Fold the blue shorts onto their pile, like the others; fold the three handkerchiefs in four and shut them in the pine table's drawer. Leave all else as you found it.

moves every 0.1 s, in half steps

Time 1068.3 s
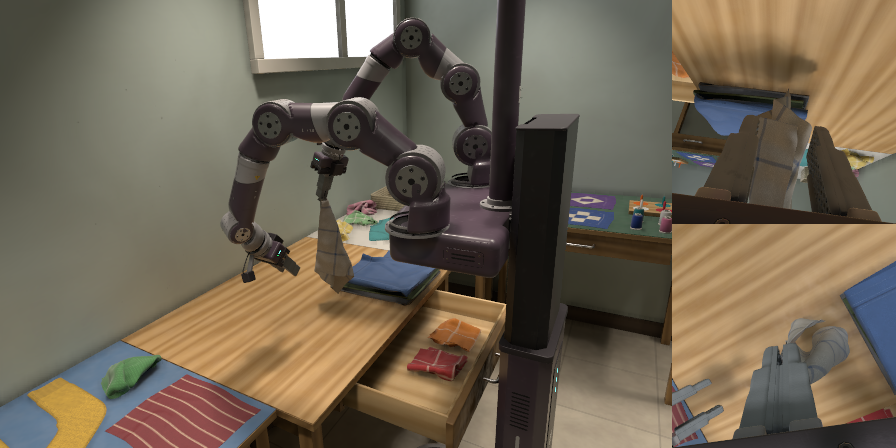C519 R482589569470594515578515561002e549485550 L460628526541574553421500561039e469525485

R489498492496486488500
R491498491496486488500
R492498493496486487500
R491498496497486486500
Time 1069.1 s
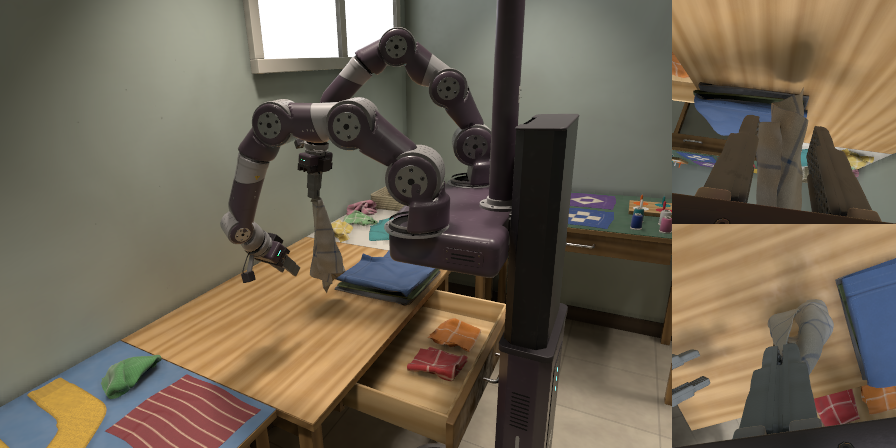C519 R477588566487599506566504575002e541490551 L460628526541574553421500561039e469525485

R496498496497488490500
R496498497498492492500
R497498499498496496500
R502498499499498498500
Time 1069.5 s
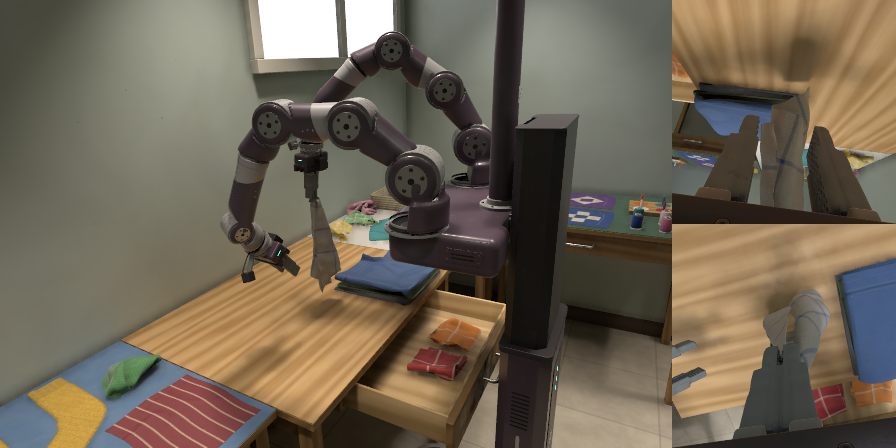C519 R475588566491600504562502578002e538492552 L460628526541574553421500561039e469525485

hold
hold
hold
hold
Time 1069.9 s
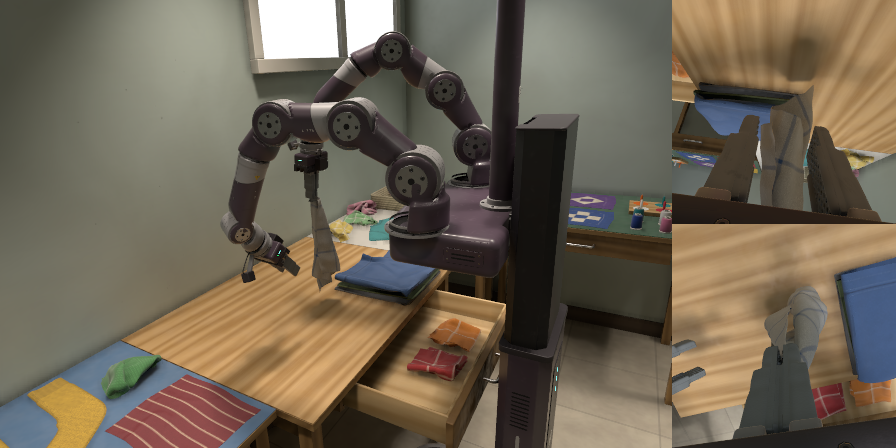C519 R475588566492600504562502579002e537492552 L460628526541574553421500561039e469525485

hold
hold
R502498499
hold
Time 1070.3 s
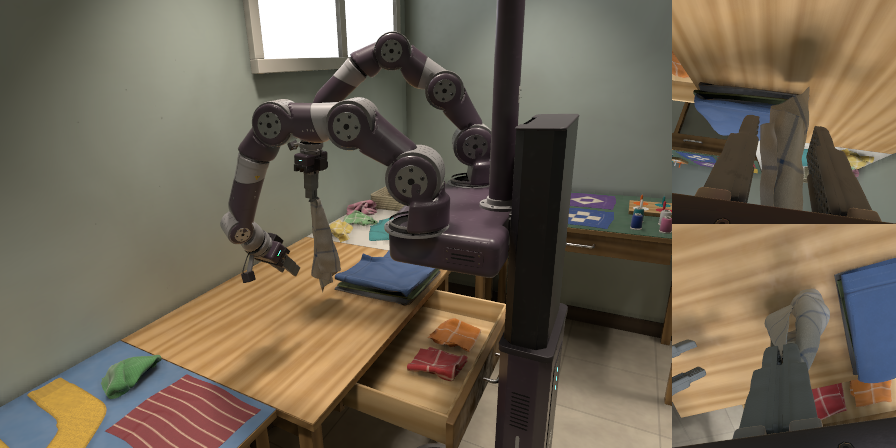C519 R475588566492600504562502579002e537492552 L460628526541574553421500561039e469525485

hold
R503498501
hold
hold
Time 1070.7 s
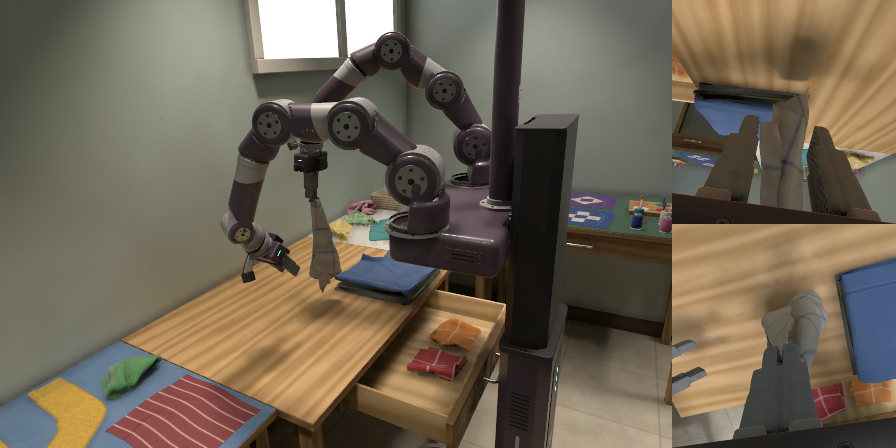C519 R475588566492600504562502579002e537492552 L460628526541574553421500561039e469525485

hold
hold
hold
hold
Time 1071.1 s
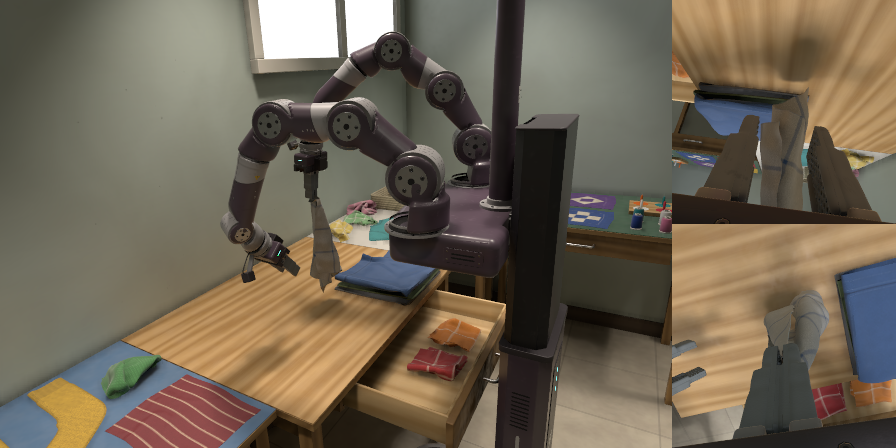C519 R475588566492600504562502579002e537492552 L460628526541574553421500561039e469525485

hold
hold
hold
hold
hold
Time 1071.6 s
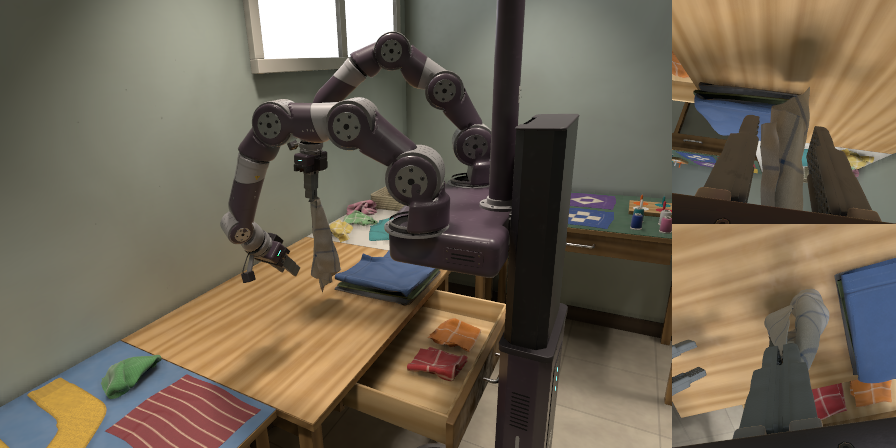C519 R475588566492600504562502579002e537492552 L460628526541574553421500561039e469525485

hold
hold
hold
hold
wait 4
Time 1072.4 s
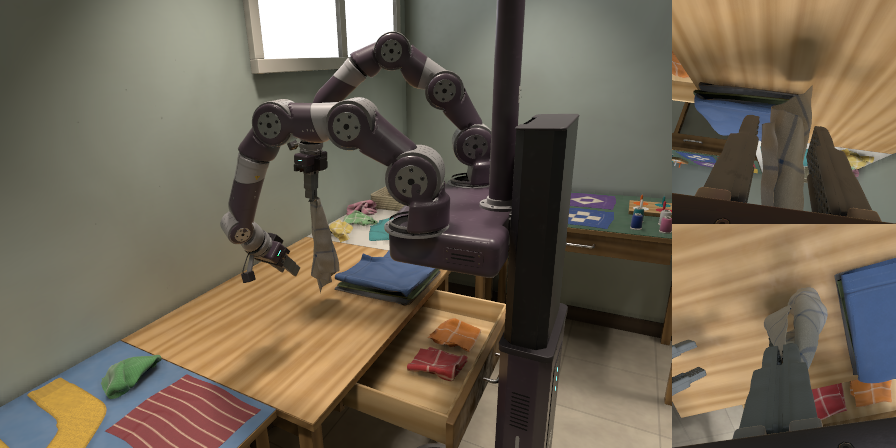C519 R475588566492600504562502579002e537492552 L460628526541574553421500561039e469525485

hold
hold
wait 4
R501498497500496500500 L505500502500502500500
R496498493500492500500 L507500505502502499500
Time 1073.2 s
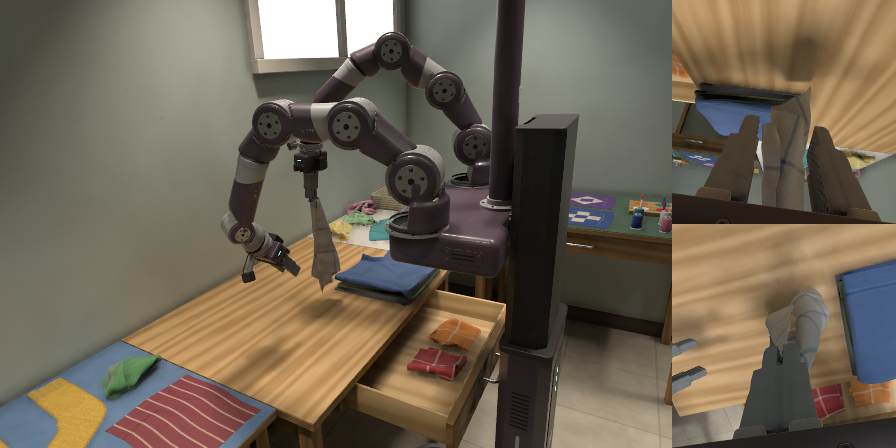C519 R475588565492600504560502580002e537492552 L460628526542574553421500562039e469525485

R494498487500488500500 L510500506
R490498485500484500500 L512502505504502498497
R489500483500482500500 L514502506504502498500
R489500483500482500500 L514500506504502498500
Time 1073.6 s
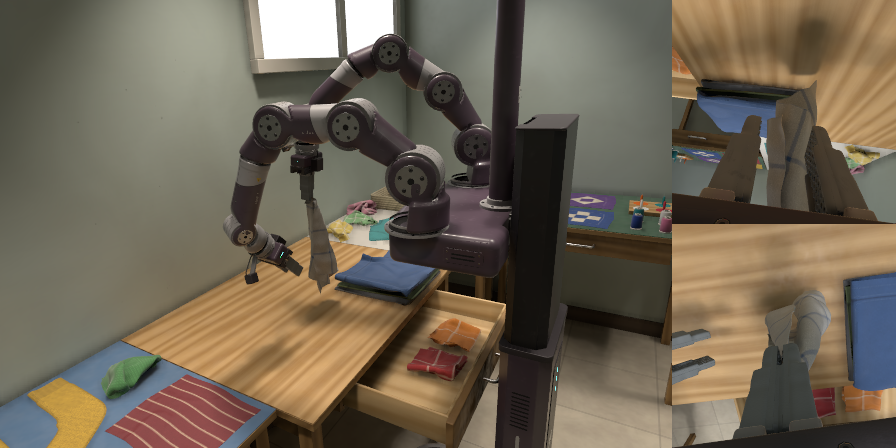C519 R472588562492600503552502586002e536493550 L462629528543572554422500563036e469526486

R489498483501482502500 L513500507503502496500
R489498483499484503500 L513502507503502496497
R489498483498484501500e495506498 L513502507504502498500e488504508
R489498483500482500500e490510494 L513500509504502498500e488502508
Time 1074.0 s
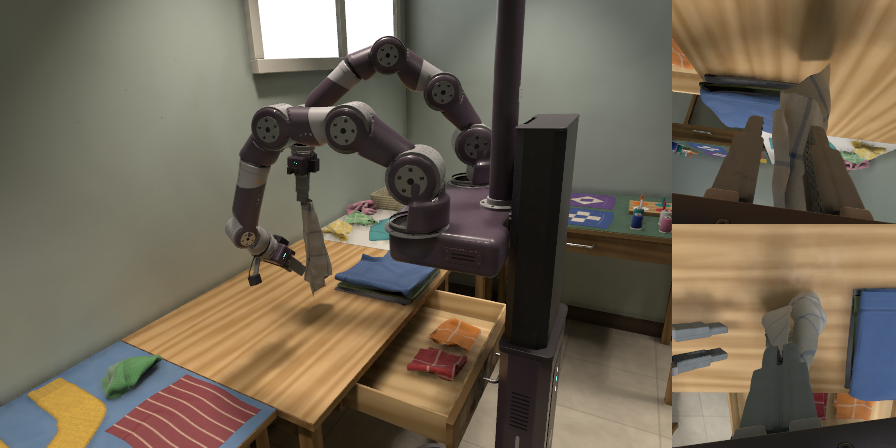C519 R469588558491600501539502592002e534494549 L465629529546570555423500564033e468527487

R489498483500482500500e490508494 L513502509504502498500e491504509
R490498485500484500500e488506495 L513502507504502498500
R491498487500486500500 L512500505503502496500
R493498486500486500500 L512500505504502498497
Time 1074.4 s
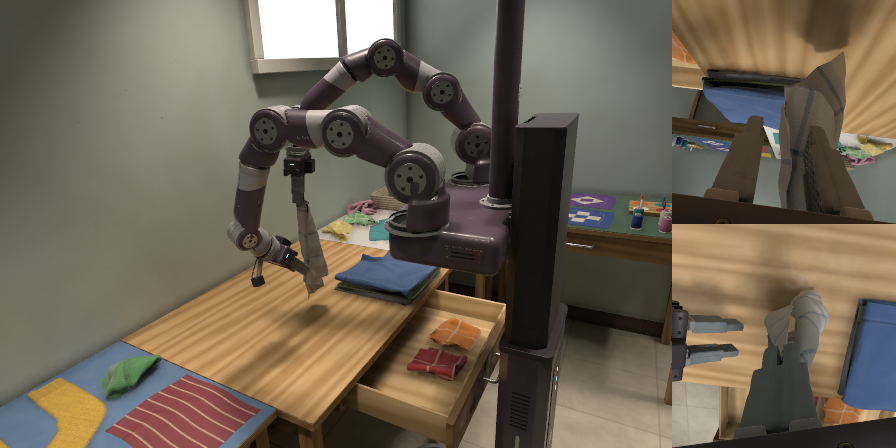C519 R466588555491600501527502596002e532496548 L467630531548568556424500565033e467528489

R495498489500490500500 L509500504
R499498494501494502500 L508500503
R501498497
hold
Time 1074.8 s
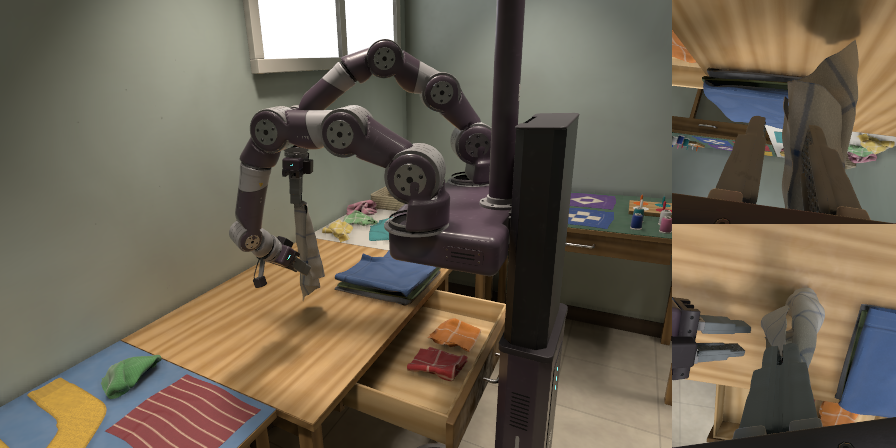C519 R465588553491600501523501597002e531496547 L468630531548567556424499565030e467528489

hold
hold
hold
hold
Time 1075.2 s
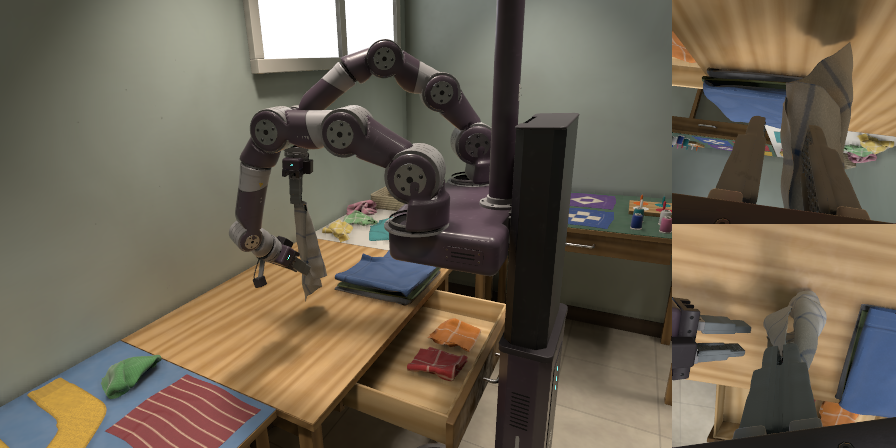C519 R465588553491600501523501597002e531496547 L468630531548567556424499565030e467528489

hold
hold
hold
hold
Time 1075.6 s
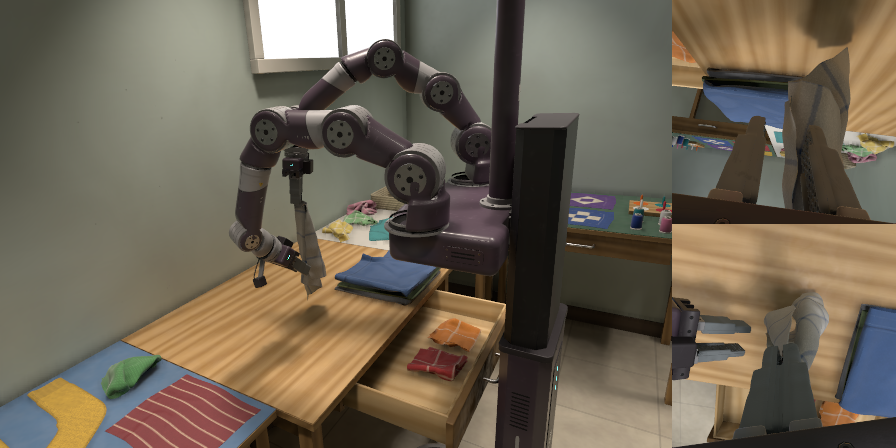C519 R465588553491600501523501597002e531496547 L468630531548567556424499565030e467528489

hold
hold
hold
hold
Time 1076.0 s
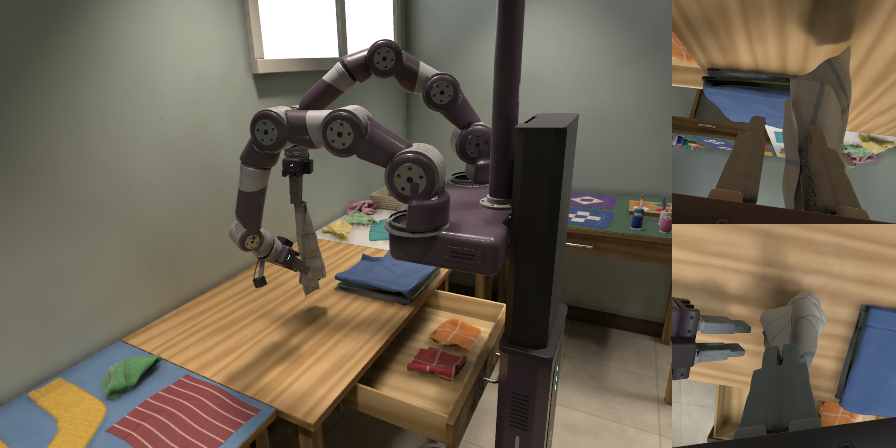C519 R465588553491600501523501597002e531496547 L468630531548567556424499565030e467528489

hold
hold
hold
hold
hold
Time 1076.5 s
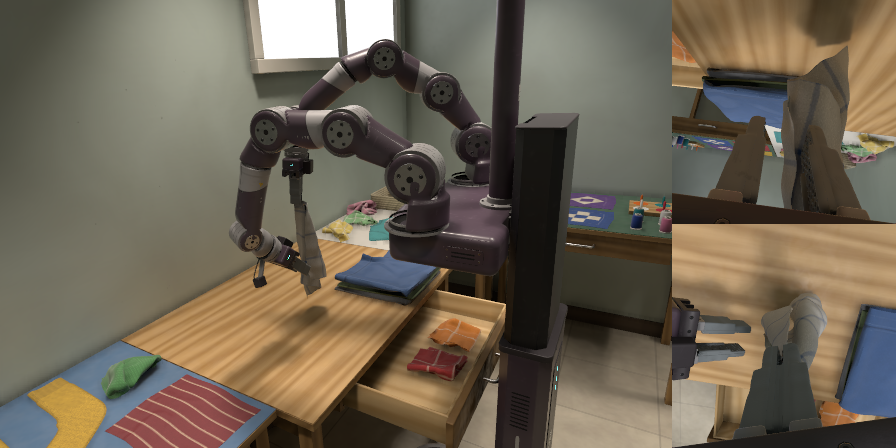C519 R465588553491600501523501597002e531496547 L468630531548567556424499565030e467528489

hold
hold
hold
hold
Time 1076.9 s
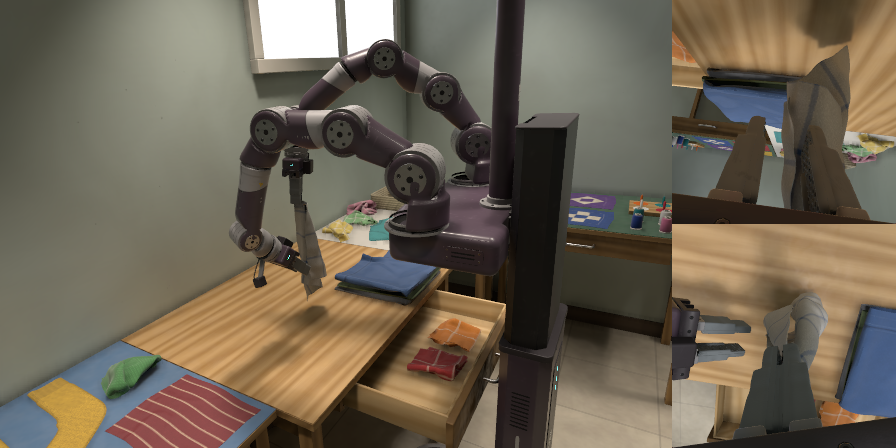C519 R465588553491600501523501597002e531496547 L468630531548567556424499565030e467528489

hold
hold
hold
hold
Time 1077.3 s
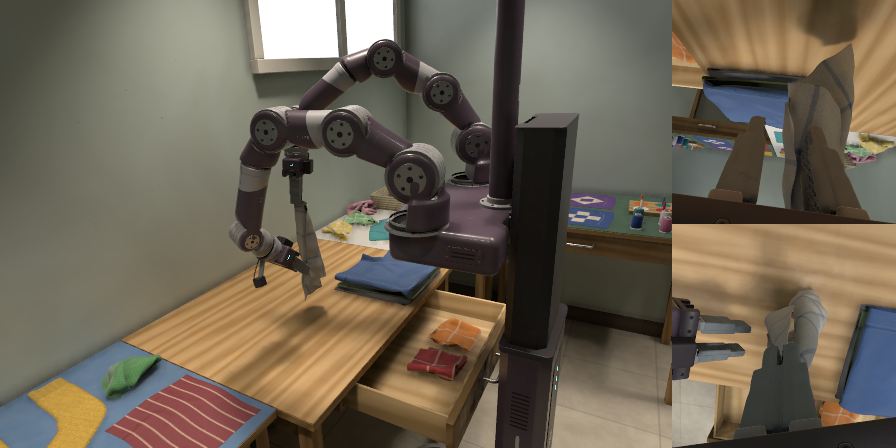C519 R465588553491600501523501597002e531496547 L468630531548567556424499565030e467528489

hold
hold
hold
hold
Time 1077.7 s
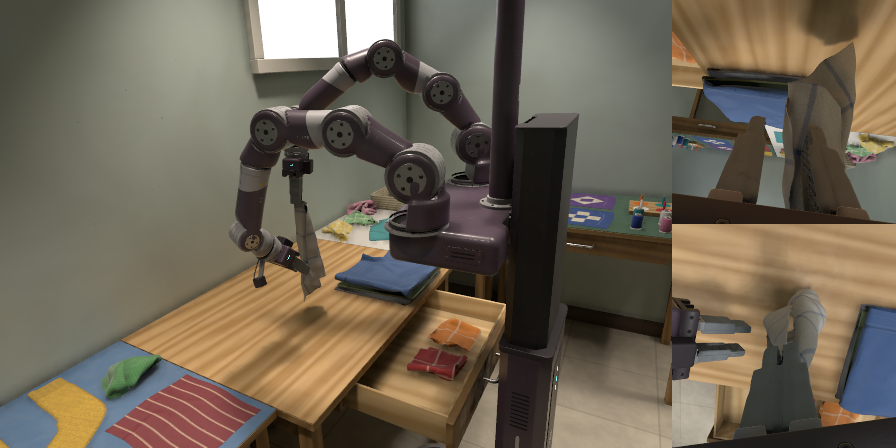C519 R465588553491600501523501597002e531496547 L468630531548567556424499565030e467528489

hold
hold
hold
hold
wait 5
